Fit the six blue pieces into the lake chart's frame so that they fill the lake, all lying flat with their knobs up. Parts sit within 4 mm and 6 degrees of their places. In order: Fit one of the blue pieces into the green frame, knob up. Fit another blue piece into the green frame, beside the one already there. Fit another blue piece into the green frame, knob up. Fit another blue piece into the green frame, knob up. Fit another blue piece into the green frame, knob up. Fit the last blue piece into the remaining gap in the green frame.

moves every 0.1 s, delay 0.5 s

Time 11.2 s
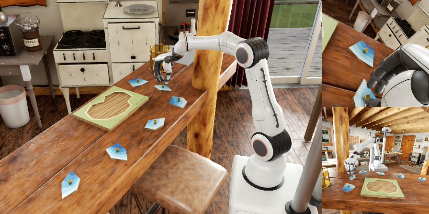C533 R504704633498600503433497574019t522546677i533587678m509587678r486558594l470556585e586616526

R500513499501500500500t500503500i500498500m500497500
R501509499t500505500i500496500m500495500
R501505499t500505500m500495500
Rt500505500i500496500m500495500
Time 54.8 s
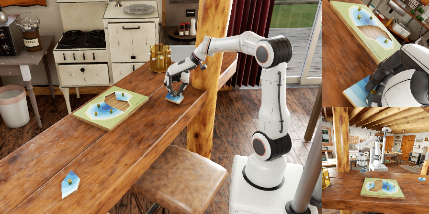C533 R519701598497600501401497514003t521555676i534579678m508581677r486557589l470557580e599608510

R436504487502499503500r500501497l500501497
R438509487502499503500r499502498
R448515489
R457518491502500502500
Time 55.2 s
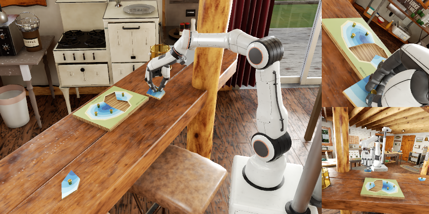C533 R494694594497600503401497513003t521556676i534579678m508581677r486558584l470558576e592610513

R474518495502500502500r500502499
R488514497
R498508499
hold
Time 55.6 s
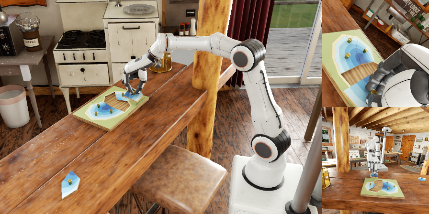C533 R467695589496600506401495512003t521556676i534579678m508581677r486559580l469559573e579615518

hold
hold
R503501501498497503500
R504502501497496504500
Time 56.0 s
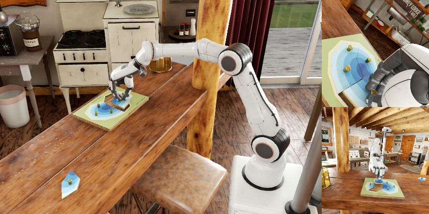C533 R453703587495600507401494512003t521556676i534579678m508581677r486561579l469559572e570620521

R503502502497497503500
R501502500
R501503500
R502503499
